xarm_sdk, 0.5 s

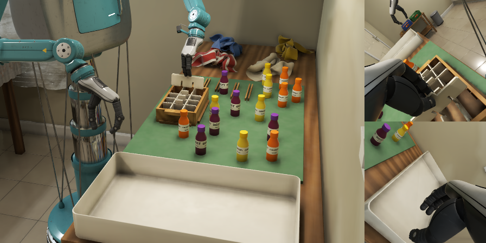R 463 -327 1001, 9 -24 -97, 94 35 0, 42, tips 15 18 124, 21 75 126, 4 75 126. L 312 263 944, 2 -5 -100, -36 93 -5, 0, tips 15 -38 124, 21 -53 125, 3 -53 125. Base. Camera 1270 -1045 1560, -53 71 -46, 80 60 0
right.set_servo_cartesian([463.0, -326.9, 1001.1, -180.0, 15.0, 110.2])
right.set_gripper_position(371)
right.move_thumb(15.3, 18.3, 124.5)
right.move_index(21.1, 74.9, 125.7)
right.move_middle(4.2, 75.5, 125.6)
left.set_servo_cartesian([312.5, 262.6, 944.0, -177.1, 0.1, -159.1])
left.set_gripper_position(0)
left.move_thumb(15.1, -38.0, 123.6)
left.move_index(20.7, -52.8, 125.3)
left.move_middle(3.4, -52.6, 124.6)
base.move(0.0, 0.0, 0.0)

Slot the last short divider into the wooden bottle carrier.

right.set_servo_cartesian([463.2, -326.9, 1001.3, -180.0, 15.0, 110.2])
right.set_gripper_position(375)
right.move_thumb(15.4, 18.0, 124.5)
right.move_index(21.0, 75.1, 125.9)
right.move_middle(4.2, 75.7, 125.6)
left.set_servo_cartesian([314.1, 262.1, 936.0, -177.7, 2.5, -159.0])
left.move_thumb(16.3, -53.1, 117.7)
left.move_index(20.0, -42.0, 120.8)
left.move_middle(4.1, -46.9, 121.8)
base.move(-0.1, 0.1, 0.0)
